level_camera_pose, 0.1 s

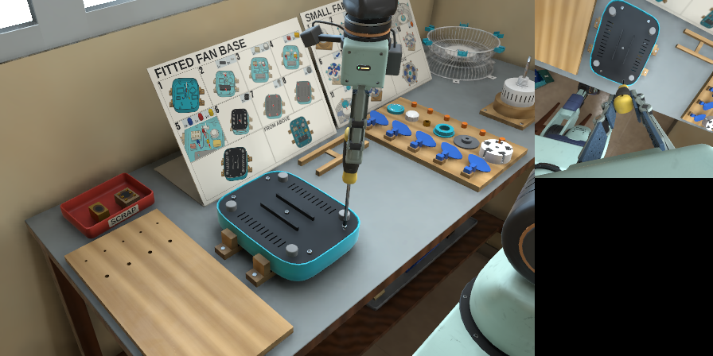R 135 447 697, 0 100 0, 17 0 99, 31. Base. Camera 1469, -1 59 81, 100 1 0
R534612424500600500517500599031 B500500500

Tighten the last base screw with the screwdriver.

R534612424500600500563500578022
